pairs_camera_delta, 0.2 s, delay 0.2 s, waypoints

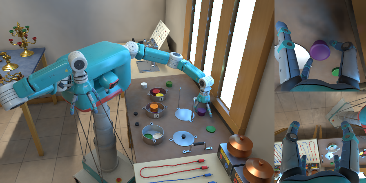R -233 59 1031, 3 84 54, 67 -42 61, 126, tips 0 -73 123, 72 0 123, 0 72 123, -72 0 123. L 434 120 1535, 3 84 54, 93 -22 29, 66, tips 0 40 123, 94 0 111, 0 -40 123, -96 0 109. Base. Camera 1761, -3 -84 -54

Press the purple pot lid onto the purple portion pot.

R: position x=-1 y=+0 z=+0 rotation rx=-0.2 ry=-0.2 rz=+0.1 | L: position x=-1 y=-1 z=-1 rotation rx=+0.0 ry=-0.2 rz=-0.3 grip=+1 thumb thumb_x=+0 thumb_y=+0 thumb_z=+0 index index_x=+2 index_y=+0 index_z=-2 middle middle_x=+0 middle_y=+0 middle_z=+0 ring ring_x=+0 ring_y=+0 ring_z=+0 | base forward=+0 left=+0 turn_left=+0.0
